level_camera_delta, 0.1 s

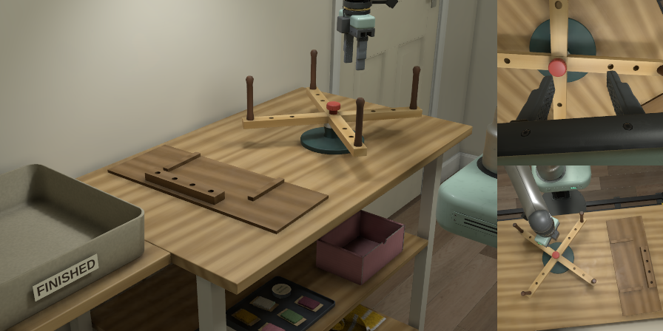R 255 454 1632, 0 100 1, 29 1 -96, 59. Base. Camera 687, -1 41 91, 100 2 0

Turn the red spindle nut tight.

R502496498500500500500 B500500500
